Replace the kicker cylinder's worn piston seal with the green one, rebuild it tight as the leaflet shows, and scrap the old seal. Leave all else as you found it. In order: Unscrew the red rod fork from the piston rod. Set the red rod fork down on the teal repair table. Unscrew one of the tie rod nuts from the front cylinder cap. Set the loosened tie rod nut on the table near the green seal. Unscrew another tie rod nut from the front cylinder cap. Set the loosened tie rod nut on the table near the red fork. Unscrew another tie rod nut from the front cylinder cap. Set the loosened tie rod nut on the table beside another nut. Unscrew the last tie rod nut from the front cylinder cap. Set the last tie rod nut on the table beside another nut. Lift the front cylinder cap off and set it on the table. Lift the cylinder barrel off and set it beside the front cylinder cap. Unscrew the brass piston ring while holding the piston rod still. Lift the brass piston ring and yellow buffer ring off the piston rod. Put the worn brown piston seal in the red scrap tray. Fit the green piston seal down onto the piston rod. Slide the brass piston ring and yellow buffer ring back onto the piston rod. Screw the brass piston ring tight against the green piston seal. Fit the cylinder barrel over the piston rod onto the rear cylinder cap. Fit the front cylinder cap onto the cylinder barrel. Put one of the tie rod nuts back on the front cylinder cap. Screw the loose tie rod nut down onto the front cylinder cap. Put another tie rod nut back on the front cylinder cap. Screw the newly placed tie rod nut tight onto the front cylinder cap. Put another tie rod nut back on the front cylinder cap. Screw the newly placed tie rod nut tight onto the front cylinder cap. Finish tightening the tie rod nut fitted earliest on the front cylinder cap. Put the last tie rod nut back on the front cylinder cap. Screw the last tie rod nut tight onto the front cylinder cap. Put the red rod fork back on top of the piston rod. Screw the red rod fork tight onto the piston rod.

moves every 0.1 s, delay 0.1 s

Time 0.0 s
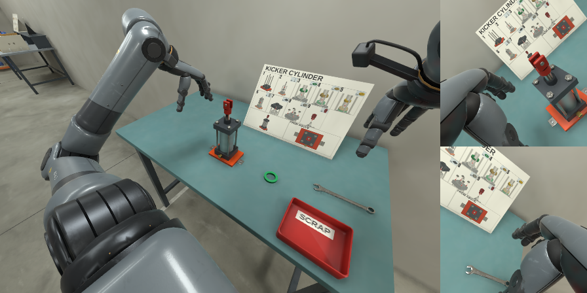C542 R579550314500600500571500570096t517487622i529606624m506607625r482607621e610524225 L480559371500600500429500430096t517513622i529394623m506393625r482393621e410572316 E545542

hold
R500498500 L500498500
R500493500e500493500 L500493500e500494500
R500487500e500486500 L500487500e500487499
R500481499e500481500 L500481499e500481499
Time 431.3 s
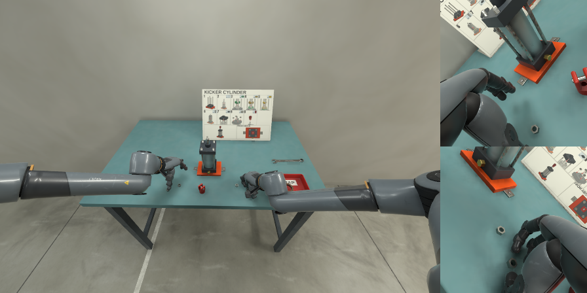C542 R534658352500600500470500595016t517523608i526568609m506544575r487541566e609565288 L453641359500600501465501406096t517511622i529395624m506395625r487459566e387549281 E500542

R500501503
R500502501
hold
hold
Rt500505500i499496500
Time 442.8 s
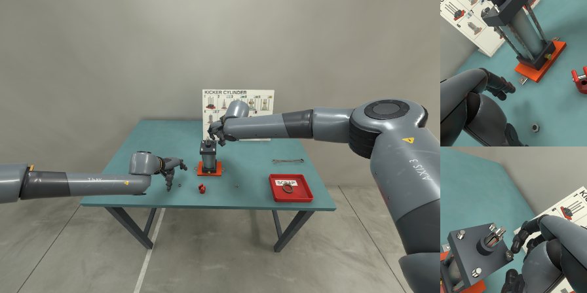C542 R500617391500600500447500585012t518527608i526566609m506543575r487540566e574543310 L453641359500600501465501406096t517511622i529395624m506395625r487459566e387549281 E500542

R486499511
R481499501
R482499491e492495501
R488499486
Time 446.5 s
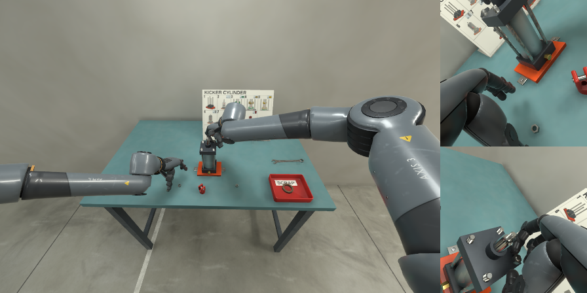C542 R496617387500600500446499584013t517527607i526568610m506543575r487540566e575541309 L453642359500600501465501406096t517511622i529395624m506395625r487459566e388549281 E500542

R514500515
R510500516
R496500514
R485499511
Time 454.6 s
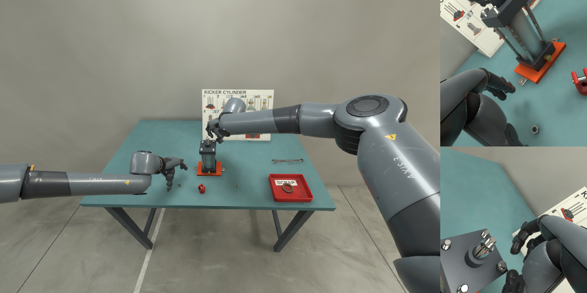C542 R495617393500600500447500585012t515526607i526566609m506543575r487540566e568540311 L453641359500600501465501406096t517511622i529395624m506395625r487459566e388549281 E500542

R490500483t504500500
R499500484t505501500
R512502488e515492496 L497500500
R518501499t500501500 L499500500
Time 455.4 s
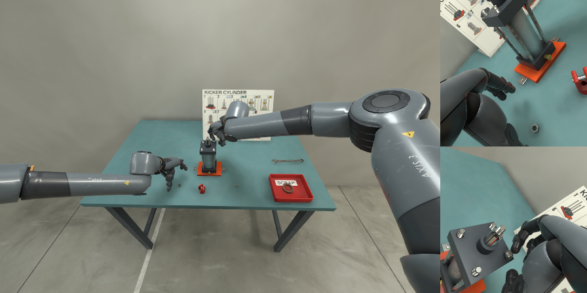C542 R500617391500600500447500585012t517527608i526566609m506543575r487540566e572539310 L453641359500600501465501406096t517511622i529395624m506395625r487459566e387549281 E500542

R496500505 L500500500
R494500502
hold
hold
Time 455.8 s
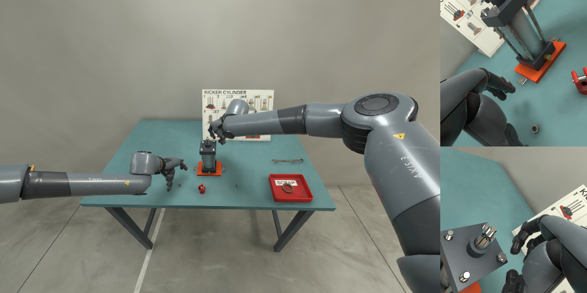C542 R498617393500600500447500585012t517527608i526566609m506543575r487540566e570540310 L453641359500600501465501406096t517511622i529395624m506395625r487459566e388549281 E500542

hold
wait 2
Lm500506500
Lt500501500m500526495
Lm500550477
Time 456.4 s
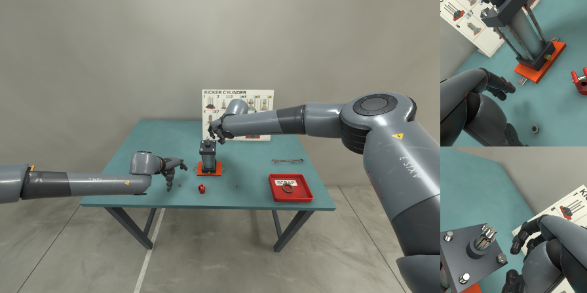C542 R498617393500600500447500585012t517527608i526566609m506543575r487540566e570540310 L453641359500600501465501406096t517511622i529395624m506399625r487459566e388549281 E500542

Lt500502500i500499500m500552456
Lm500532461
hold
Lm500503493
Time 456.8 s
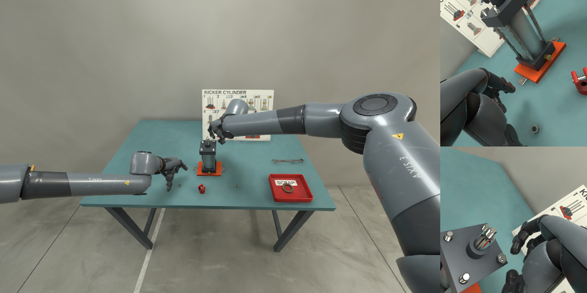C542 R498617393500600500447500585012t517527608i526566609m506543575r487540566e570540310 L453641359500600501465501406071t517512622i529396624m506455582r487459566e387549281 E500542

Lm500501494
hold
hold
hold
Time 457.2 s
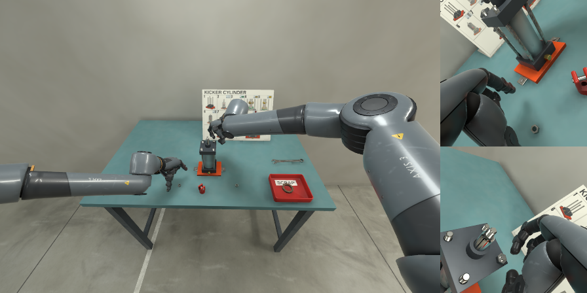C542 R498617393500600500447500585012t517527608i526566609m506543575r487540566e570540310 L453641359500600501465501406070t516513622i529396624m506456575r487459566e387549281 E500542

hold
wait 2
L500506499t500487502i499506501
L500514499t500483500i499511501
L500522498499499500500t500483496i499510500
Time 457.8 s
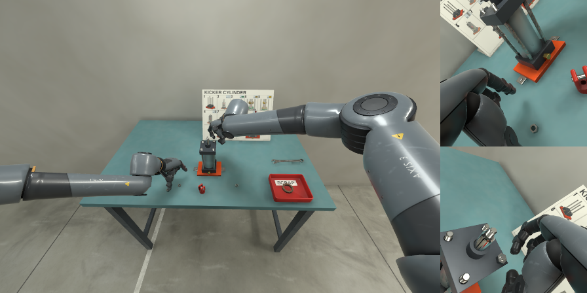C542 R498617393500600500447500585012t517527608i526566609m506543575r487540566e570540310 L453644359500600501465501406057t517503623i528403626m506456575r487459566e388551282 E500542

L500527498499498500500t500486489i499507499
L500526498t501487486i500507493
L500521498500499499500t500489489i499511487
L500515499t500490494i499512485
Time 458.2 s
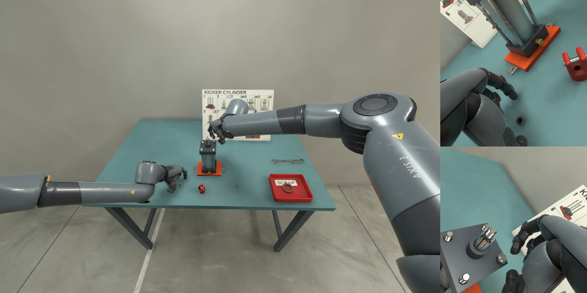C542 R498617393500600500447500585012t517527608i526566609m506543575r487540566e570540310 L453655358500600500467500406032t517485609i527416619m506456575r487459566e389559282 E500542

L500511499t500491498i499511490e502508501
L500506500t500495500i499511496e502503502
Lt500497500e500500500
Lt500501500i500501499
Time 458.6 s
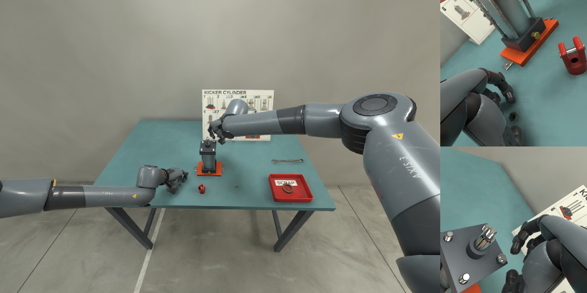C542 R498618393500600500447500585012t517527608i526566609m506543575r487540566e570540310 L453657358501600500467500406018t517477608i526430609m506456575r487459566e389561283 E500542

Lt501495498i500504498m500500498r500500498
Lt501490497i499508496m500500497r500500497
Lt501487496i499512496m500500497r500500497
L500500502t501490497i499509497m500500497r500500497
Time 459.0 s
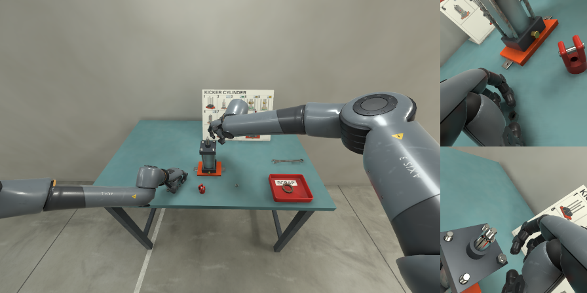C542 R498617393500600500447500585012t517527608i526566609m506543575r487540566e570540310 L453658358501600500467500406005t518468605i525437605m506456572r487459564e389561283 E500542

L500499502t499508503i500494504m500500503r500500503
Li501491504
Lt499511503i501491504
Lt500504501i500497501r500500501
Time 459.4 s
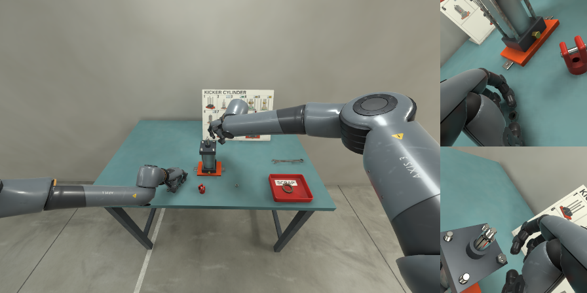C542 R498617393500600500447500585012t517527608i526566609m506543575r487540566e570540310 L453658359501600500467500406015t517475608i526432609m506456575r487459566e390561283 E500542

Lt500501500
L500501500
L501502500500500501500
hold
L500503500
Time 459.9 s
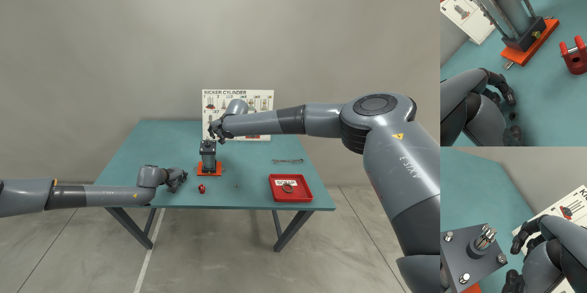C542 R498617393500600500447500585012t517527608i526566609m506543575r487540566e570540310 L453658359500600500467500406016t517476608i526432609m506456575r487459567e390561283 E500542

hold
hold
Lt500496500i500503500
Lt500495500i499504500
hold
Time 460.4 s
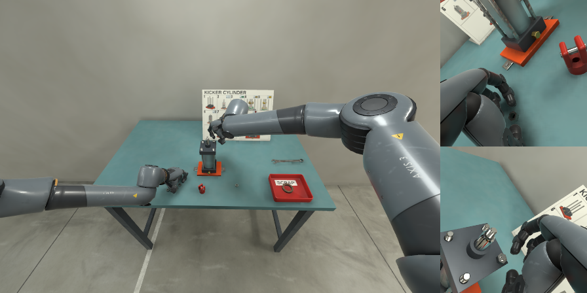C542 R498617393500600500447500585012t517527608i526566609m506543575r487540566e570540310 L453658359500600500467500406012t517473607i526434608m506456575r487459567e390561284 E500542

Li500504501
Li500504501
Lt500498501i500504501
Lt500498500i500504500
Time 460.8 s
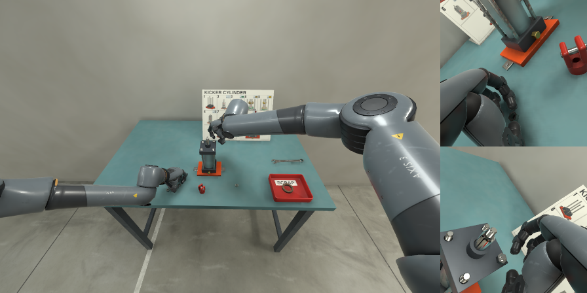C542 R498617393500600500447500585012t517527608i526566609m506543575r487540566e570540310 L453658359500600500467500406007t517471607i525439609m506456575r487459567e390561284 E500542

Lt500497500i500505500
Lt500497500i500505500
Lt500497501i500504501
Lt500501500i500501500
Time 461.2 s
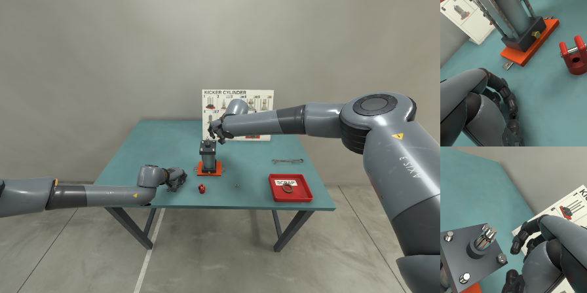C542 R498617393500600500447500585012t517527608i526566609m506543575r487540566e570540310 L453658359500600500467500406002t517468607i525443609m506456575r487459567e390561284 E500542

Lt501497498i500502498m500500498r500500498
Lt501494497i500505496m500500497r500500497
hold
Lt501493498i500507497m500500497r500500497
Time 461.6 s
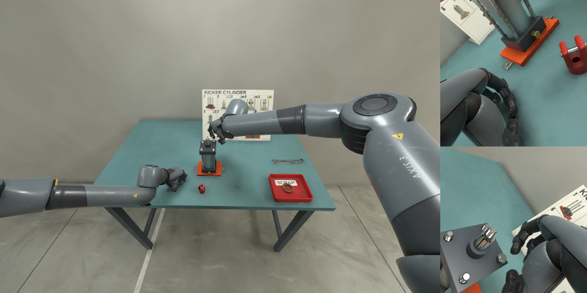C542 R498617393500600500447500585012t517527608i526566609m506543575r487540566e570540310 L453658359500600500467500406001t517468606i525444608m506456572r487459564e390561283 E500542

Lm500500497r500500497
Lm500500497
Lm500500497r500500497
hold
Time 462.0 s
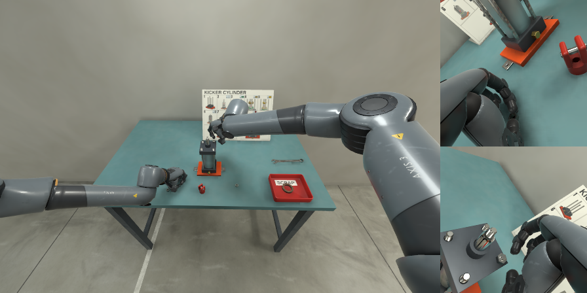C542 R498617393500600500447500585012t517527608i526566609m506543575r487540566e570540310 L453658359500600500467500406001t517468607i525444608m506456569r487459561e390561284 E500542

Rt500497500i500503500 L499499499m500500497r500499497
L499491499
R500499500 L500479500500499500500m500500497r500499498
R500498500 L501465501500498500500
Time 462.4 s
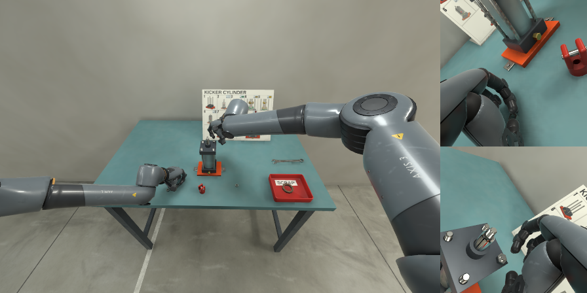C542 R499617393500600500447500585016t517524608i526568609m506543575r487540566e571539310 L453654359500600500467500405001t517467607i525444609m506456566r487458558e389558283 E500542

R500496499 L502453502500495500500
R500492499 L505444504500488500500m500499498r500499499e497469496
R504488501 L507443506500480500500e502471501
R513485505 L510449509500474501500
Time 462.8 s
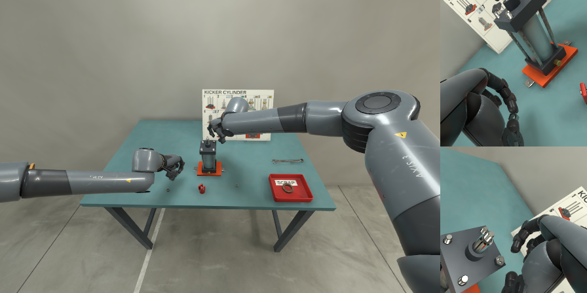C542 R499614393500600500447500585016t517524608i526569609m506543575r487540566e571538310 L455631360501600500484500401001t517467607i525444609m506455563r486457557e388546281 E500542

R524486507 L512459511500471501500
R538495505500501500500 L513469511500470501500
R545505496500503500500 L512475511500469500500
R537517477500506500500e533494486 L512480511500470500500e524496525
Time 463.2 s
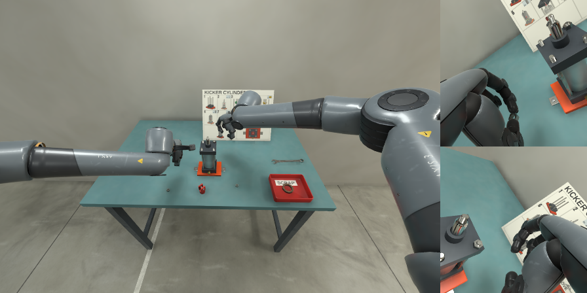C542 R513612394500600501448499586016t517524608i526569609m506543575r487540566e581537307 L459617364501600500528500404002t517467607i525444609m506455563r486457556e394543288 E500542

R524526460500508500500 L514482511500469501500e529496527
R512530450499508500500 L517484512500469501500e535499529
R507532448499508500500 L522487514500471501500e541503530
R506532450499508500500 L530493518500475501500t501492498i499508496e547504529
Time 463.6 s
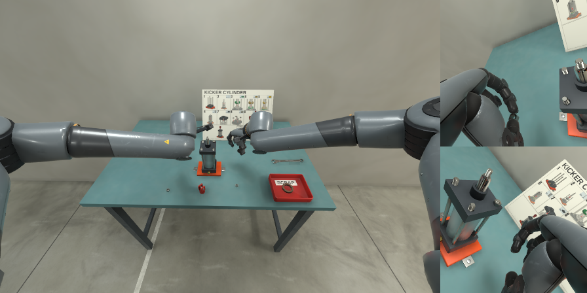C541 R521624375500600500459500591016t517524608i526569609m506543575r487540566e595538300 L466610370500600500566500425001t517467607i525444608m506455563r486457556e408542301 E500542

R506531455500507500500 L534498518500481501500
R505531465500505500500 L529501513500489500500
R503529477500503500500 L519502507501496500500
R500524488 L508502503
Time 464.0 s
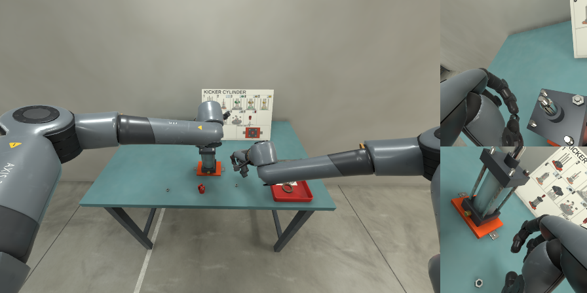C542 R522637360500600501467499594016t517524608i526569609m506543575r487540566e601548296 L478610375500600500579500439001t517467608i525444609m506455563r486457556e423544308 E500542

R499517495
R499508499499500500500
R500503500
hold
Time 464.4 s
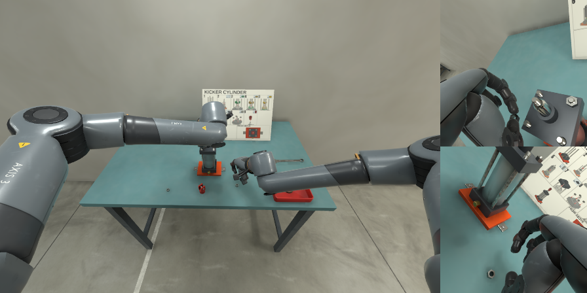C542 R523641358500600500467500594016t517524608i526569609m506543575r487540566e602551296 L479610375500600500579500439001t517467608i525444609m506455563r486457556e425545308 E500542

hold
L502503500
L504506501
L505508502
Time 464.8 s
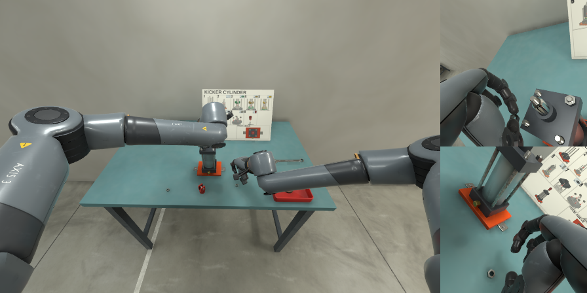C542 R523641358500600500467500594016t517524608i526569609m506543575r487540566e602551296 L480611376500600500579500439001t517467608i525444609m506455563r486457556e426546309 E500542

L504507502
L502505501
L500504500
hold
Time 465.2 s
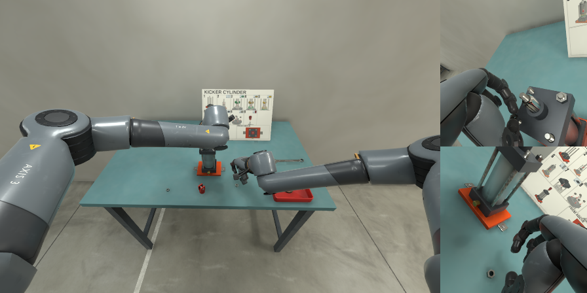C542 R523641358500600500467500594016t517524608i526569609m506543575r487540566e602551296 L481614376500600500579500439001t517467608i525444609m506455563r486457556e427547309 E500542

hold
hold
L500502500
L500503500
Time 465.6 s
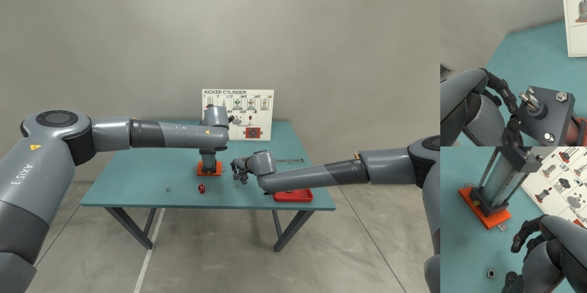C542 R523641358500600500467500594016t517524608i526569609m506543575r487540566e602551296 L481614376500600500579500439001t516467608i525444609m506455563r486457556e427547309 E500542

L500503499
L500502499
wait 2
Lt502496498i500504497
Lt500501500i500501500
L500501499i500499500
Lt500502500i500498500
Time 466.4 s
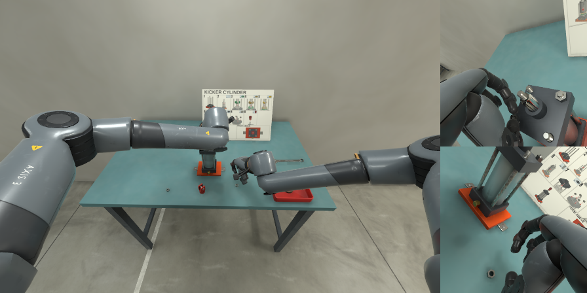C542 R523641358500600500467500594016t517524608i526569609m506543575r487540566e602551296 L481615376500600500579500439001t516467608i525444609m506455563r486457556e427548309 E500542

L500501498t500503500i500497500
L500502497t500504500i500497500
L499501497t500507500i501490500m500501504r500501504
Lt501504500i501490500m500500506r500501505
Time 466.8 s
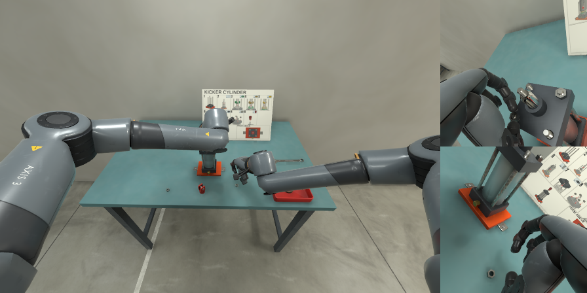C542 R523641358500600500467500594016t517524608i526569609m506543575r487540566e602551296 L480616375500600500579500439008t516472608i525439609m506456564r486458557e426548309 E500542

L500500500i501493500m500500506r500501505
Li500499500m500500506r500501505
L501500501m500500505r500501505
L503500504i500502500m500500505r500501504
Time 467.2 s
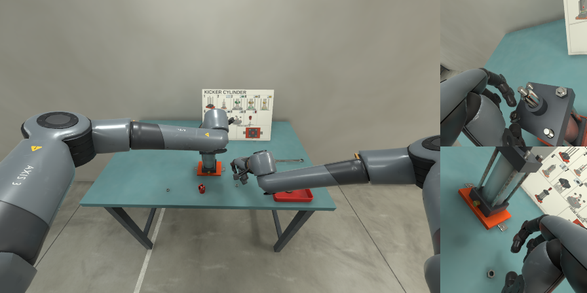C542 R523641358500600500467500594016t517524608i526569609m506543575r487540566e602551296 L480616375500600500579500439013t517474608i526433609m506456572r487459564e426548309 E500542

L505500507m500500503
L504503506
L503505502
L500504500
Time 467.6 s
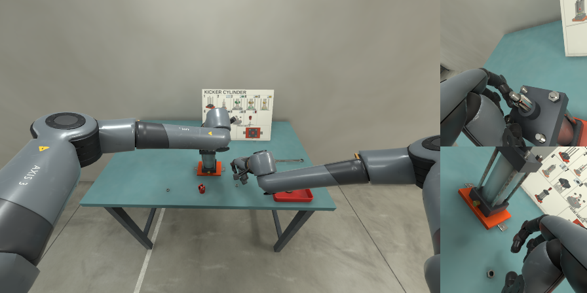C542 R523641358500600500467500594016t517524608i526569609m506543575r487540566e601551296 L482617377500600500579500439012t517474607i526434609m506456575r487460566e429549310 E500542

hold
hold
L497498504
L494495506
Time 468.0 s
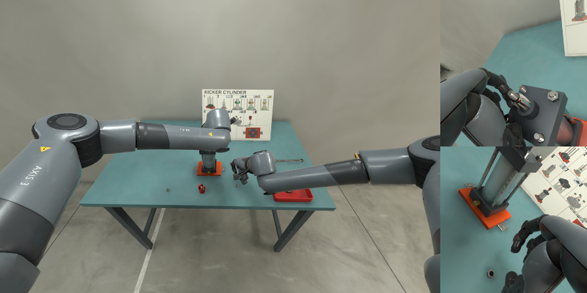C542 R523641359500600500467500594016t517524608i526569609m506543575r487540566e602551296 L482617378500600500579500439012t517474607i526434609m506456575r487460566e429549310 E500542

L489496500e491494498
L486498491e484492495
L486500486
L489500485t498497499
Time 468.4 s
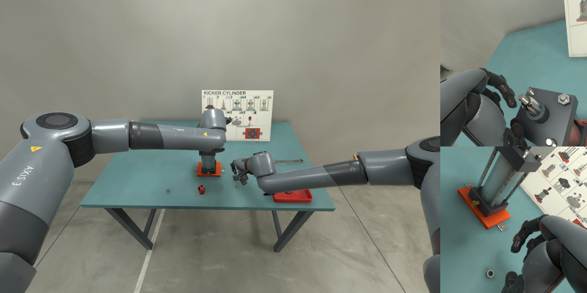C542 R523642358500600500467500594016t517524608i526569609m506543575r487540566e601551296 L477616376500600500579500439014t518475608i526434609m506456575r487460566e424547308 E500542

L502500486
L514502488t500499500
R501500500 L520501498
L518500508
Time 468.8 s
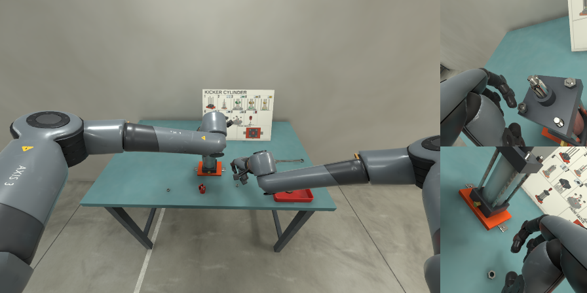C542 R523641358500600500467500594016t517524608i526569609m506543575r487540566e602551296 L481616372500600500579501439012t517473608i526433609m506456575r487460566e425548309 E500542

L514500513
L509501514
R501500500 L499500514i500503499
L487498512
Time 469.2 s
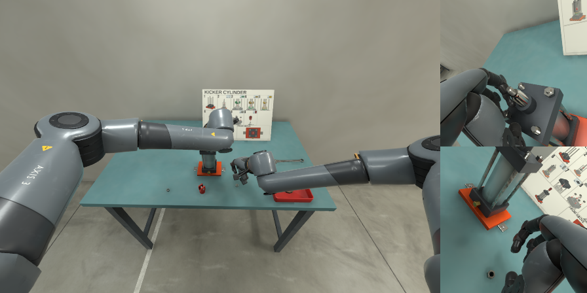C542 R523641358500600500467500594016t517524608i526569609m506543575r487540566e601551296 L484616377500600500579500439012t517473608i526434609m506456575r487460566e430549310 E500542

L480499501i500500499
L481500491i500499500e480494494
L485500486
L490500486
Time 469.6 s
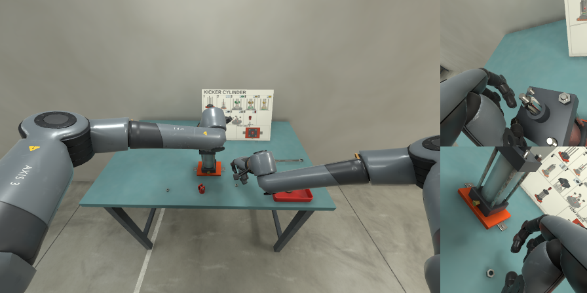C542 R523641359500600500467500594016t517524608i526569609m506543575r487540566e601551296 L477615376500600501579500439013t518474608i526434609m506456575r487460566e424547308 E500542

R498500500 L502501486t499499499
L513501488
R501500500 L519501498
L519500508
